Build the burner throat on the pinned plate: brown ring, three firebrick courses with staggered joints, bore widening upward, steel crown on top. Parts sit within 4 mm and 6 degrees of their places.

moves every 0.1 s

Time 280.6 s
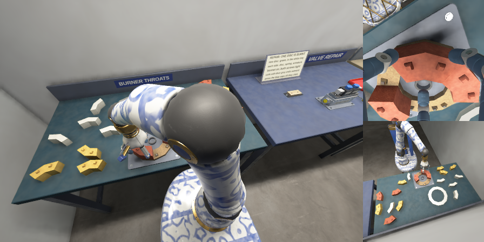C551 R456642322500600503430498572074t500455647i539522646m461523647e508536277

R516473512500502500500
R525483521499503500500
R533490528499503500500
R538496532500504500500
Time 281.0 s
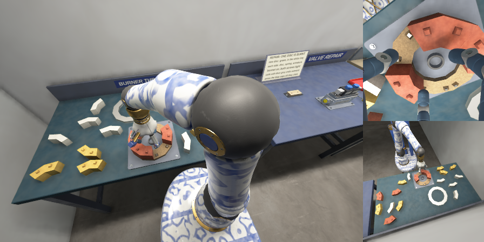C551 R465635330500600503433498574074t500455647i539522646m461523647e516534278

R540500534500504500500
R540502535500504500500
R540504535500505499500
R540505534500505499500
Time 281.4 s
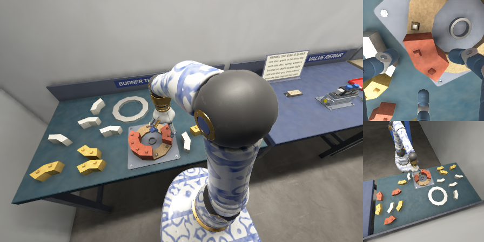C551 R484636347500600502439498579074t500455647i539522646m461523647e517534281

R541506535500504500500
R541507535500504500500e486506517
R540507535500504499500
R539507534500504499500
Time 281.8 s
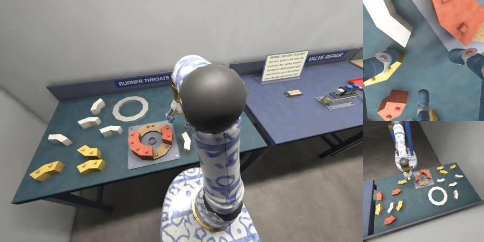C551 R502639362500600501444499583074t500455647i539522646m461523647e512537289

R541507534500504500500
R541507534501504500500
R540507534501505500500
R539506534500505499500
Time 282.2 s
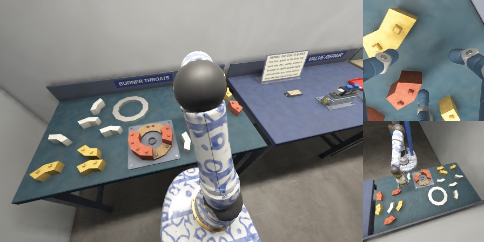C551 R519642377499600500449499586074t500455647i539522646m461523647e510542303

R540506535500504499500
R539507533501504500500
R536507530501504500500
R528505524500503500500e505517526
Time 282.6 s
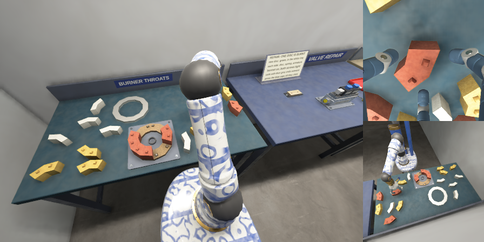C551 R535645391499600500455500589074t500455647i539522646m461523647e512550318

R519504516
R510503509501501499500
hold
hold
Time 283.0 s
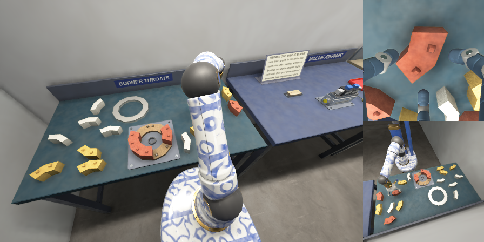C551 R539646395500600500456500590074t500455647i539522646m461523647e513554323

hold
R500500500
R500503501
R500507502
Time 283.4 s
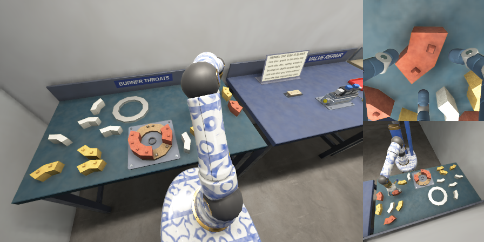C551 R539647395500600500456500590074t500455647i539522646m461523647e513554323

R500512502501501501500t500502500i498499500m502499500
R500515501t500506499i493496499m508496499
R500516500500500500500t500505500i496498500m504498500
R500516500t500505500i496498500m504497500
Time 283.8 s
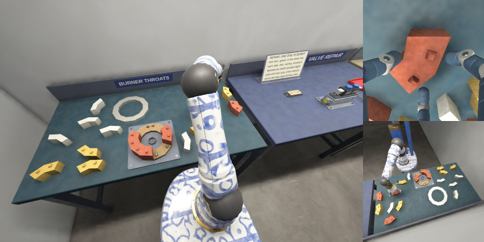C551 R539654395499600500456499590064t500460646i535520646m466520646e513556326

R500515500t500504500i496498500m504498500
R500510499t500501500i496498500m504497500
R500505500t500499500m504498500
R500502500t500504499i497498499m504498499
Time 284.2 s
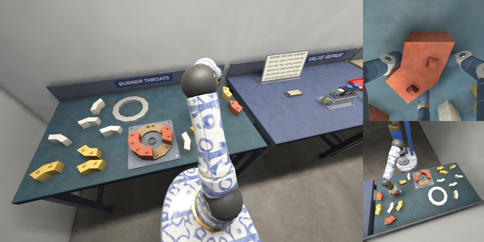C551 R539657395499600501456499590059t500461647i532519646m468518647e513557327

Rt500512497i489493497m512493496
Rt500519494i481488493m519488492
Rt500520494i479487492m521486491
R499497500i481487492m519486492
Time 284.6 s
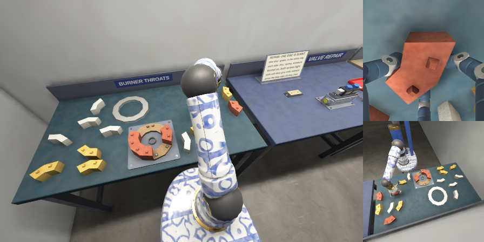C551 R539658395499600500456499590053t500464646i528518645m472518645e513558327

R498493499500501500500
R492488497500503500500m518486492
R482486493500506500500i483486492
R471484489500509500500
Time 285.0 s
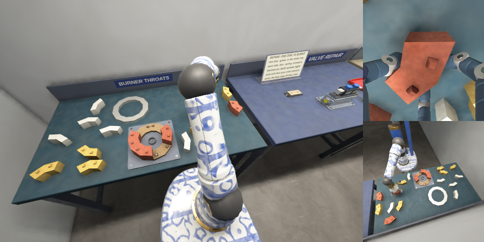C551 R535654394499600501460499592053t500463646i528518645m472518645e511555324

R460483486500512500500i483486493m517485492e479489478
R454482484499514500500
R451483482499514500500
R452483482499515500500
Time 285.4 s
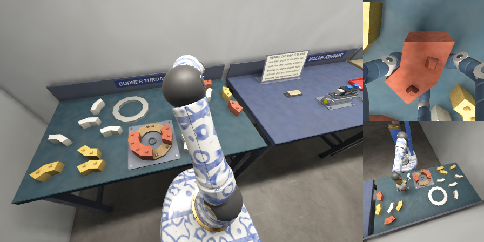C551 R514646386500600500482500598052t500463646i528517645m472517645e503550314

R452483483499515501500
R452484483499515501500i484486492m516485492
R452485483499514500500e483498479
R452486483499514500500e482500480
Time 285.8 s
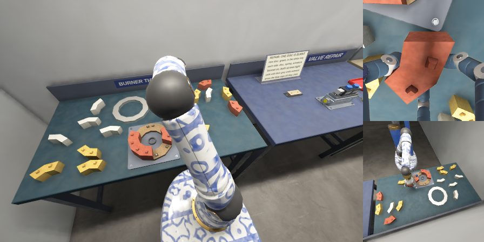C551 R493639378500600499504501600052t500463646i528517645m472517645e496548304

R451488483499515500500i485485493m516485492
R455491483499514500500
R458494485499513501500
R465499488499511501500
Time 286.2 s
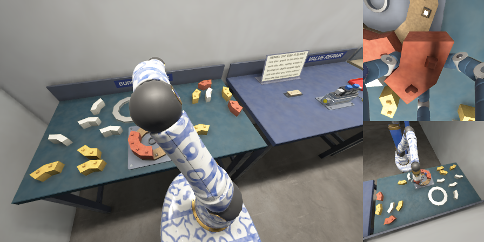C551 R474636371499600498524502597053t500462646i528516645m472516645e490548297

R477503492499507500500i485485493m515484493
R488504495500504500500
R496502498
hold
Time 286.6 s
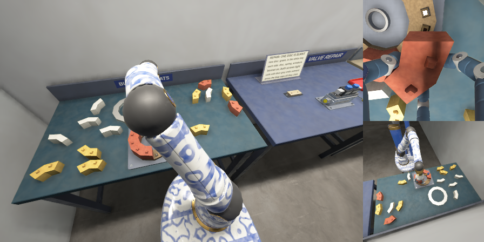C551 R469638370500600498529502596053t500462646i528516645m472516645e487550295

hold
R500504499i486485494
R499510498499500501500
R499516497
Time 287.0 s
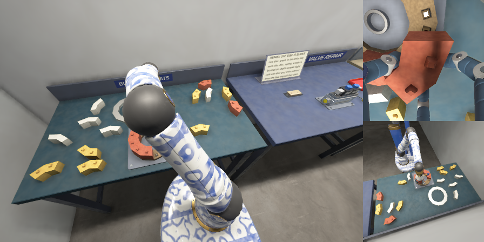C551 R469641369499600497529503596053t500462646i528516646m472516645e486550296

R499519497
R499519496e492506500
R499517497i487485493m514484493
R500513497
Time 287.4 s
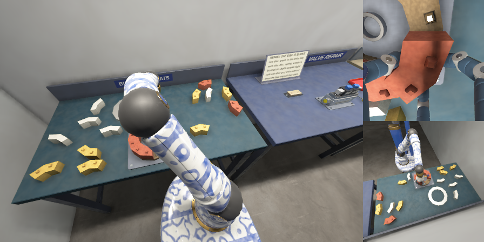C551 R468649368499600497529503596053t500462646i528516646m472516645e484552296

R500509498
R500506498
R500505499t500516496i489490496m511490496
R500503499t500505499i497496499m504496499
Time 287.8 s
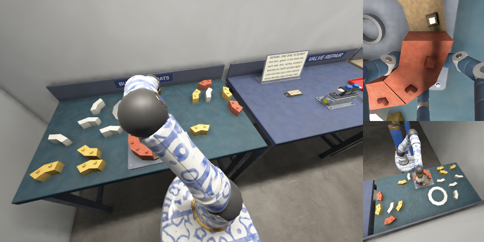C551 R468652367499600497529503596053t500461647i528516646m472516645e483553297

R500501500t500499500i501500500m499500500
Rt500499500i501501500m499501500
Rt500499500i502501500m498501500
Rt500499500i502501500m498501500
Rt500495500i507503500m493503500
Rt500493500i508505501m491505501
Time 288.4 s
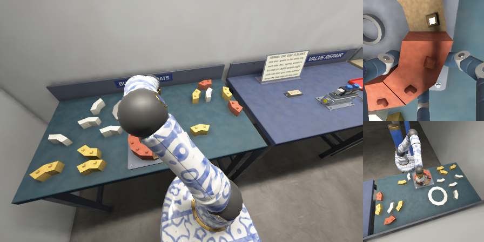C551 R468652367499600497529503596061t500458647i532518646m468518646e483553297

Rt500495500
Rt500499500
R500496500t500502500i502501500
R500491500t500501500i502501500m499501500
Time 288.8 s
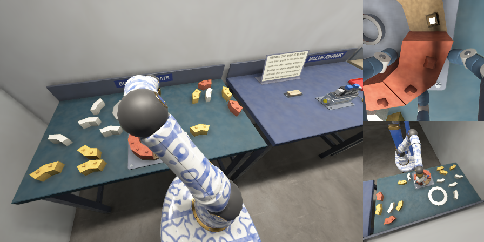C551 R468652367499600497529503596074t500454647i538522647m461522647e483553297

R500482500t500499500i502501500m498501500
R500474500i502501500
R503472502501499500500m499501500
R506477507501498500500
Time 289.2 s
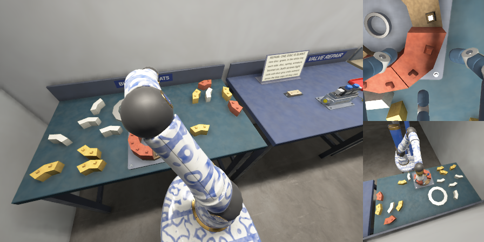C551 R469642367499600498529502596077t500453647i540523647m460523647e486550294

R512484516502496500500
R519490527504493500500
R524494534504490499500
R527497538505489499500
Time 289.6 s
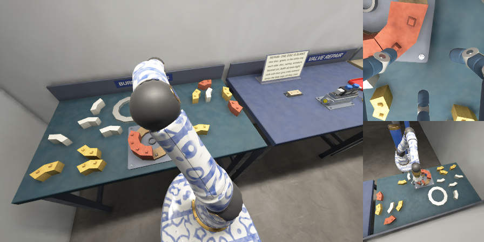C551 R474637376499600502521498598077t500453647i540523647m460523647e489550300

R528500540506489499500e504508523
R529501540506489499500e505510524
R529502540506489499500e507511525
R529503541506489499500
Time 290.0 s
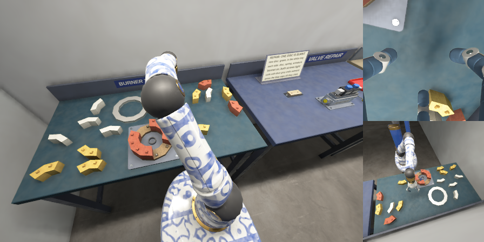C551 R488637396499600510502490599077t500453647i540523647m460523647e492554310

R529503541506489498500
R529504540506489498500
R529504540506489498500
R529504540506489498500
